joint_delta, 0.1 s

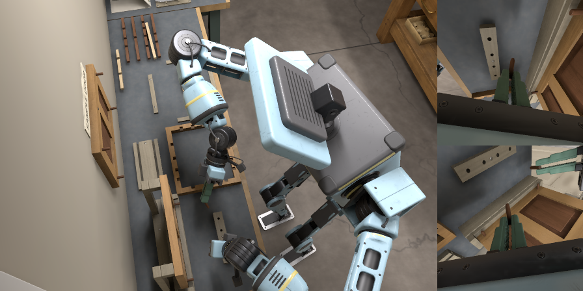R joints 140 39 -117 137 44 -49 -38, 453 -56 168, 56 46 -69, 16 75 64, 7. L joints 123 44 -99 114 -83 57 -52, 477 95 125, 9 -44 -89, 85 -43 30, 7. Torso joints 408. Base. Camera 636 384 1374, -23 -43 -87, -88 47 0

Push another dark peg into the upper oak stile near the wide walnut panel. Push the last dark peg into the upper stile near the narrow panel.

R474509554506506429654493 L535488489502472526445493 B500500500
